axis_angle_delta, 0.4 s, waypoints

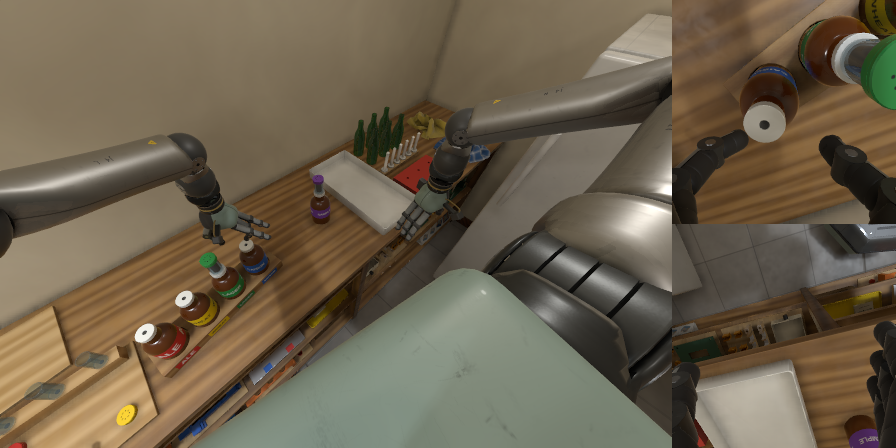R 360 -504 1096, 0 -1 -100, 0 100 -1, 126, tips 0 -75 145, 23 74 147, 0 74 147, -23 74 147. L 608 16 1087, 1 0 -100, 33 94 0, 54, tips 0 36 145, 23 -102 129, 0 -35 147, -23 -101 131. Base. Camera 120 -44 1660, 52 -32 -79, -52 -85 0

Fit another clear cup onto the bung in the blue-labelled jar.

right position: 0.0 0.1 0.0; rotation: -0.96 -0.28 0.01 0.1
left position: -1.3 7.9 5.6; rotation: 0.20 0.93 0.29 0.3; gripper: 5.4; thumb: 0.0 0.0 0.0; index: 0.0 0.0 0.0; middle: 0.0 0.0 0.0; ring: 0.0 -0.2 -0.2
base: 0.0 0.0 0.0
